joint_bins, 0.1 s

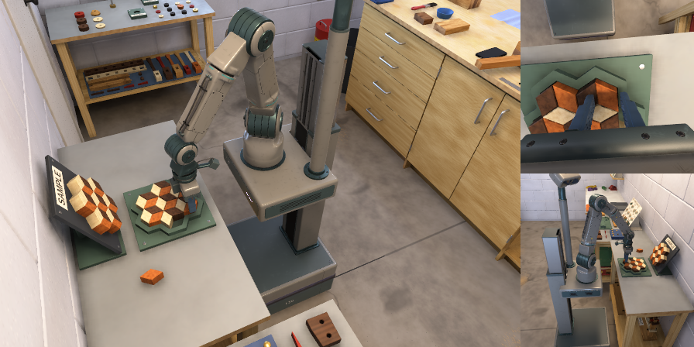R joints -56 14 -33 131 11 38 14, 379 152 55, 0 -1 -100, -1 100 -1, 38. Torso joints 481. Base. Camera 532 964 993, -31 -64 -71, -91 42 2

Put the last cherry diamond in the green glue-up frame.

127 127 127 127 127 130 130 103 128 128 128 128
